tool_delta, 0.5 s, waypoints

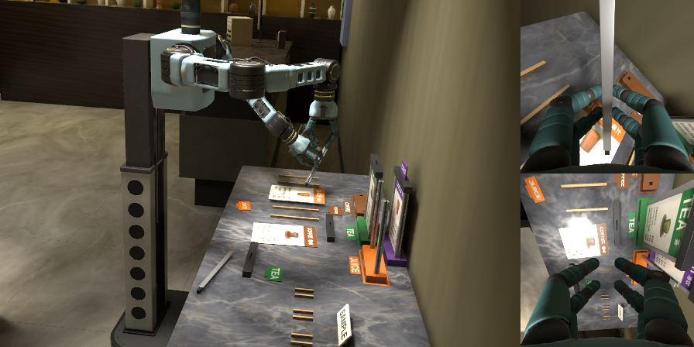R 213 463 1601, 4 100 0, 99 -4 -14, 20, tips 18 -18 131, 19 18 131, -19 18 131, -19 -18 131. L 254 651 1983, 75 65 10, 48 -44 -76, 6, tips 18 11 129, 19 -11 130, -19 -11 130, -19 11 130. Base. Camera 782, 2 34 94, 100 -5 0

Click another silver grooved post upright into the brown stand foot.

R500500500500500500499t500501500i500500500m500500500r500500500 L550603584462546555494t500470479i500545460m500545458r500455459 B500500500
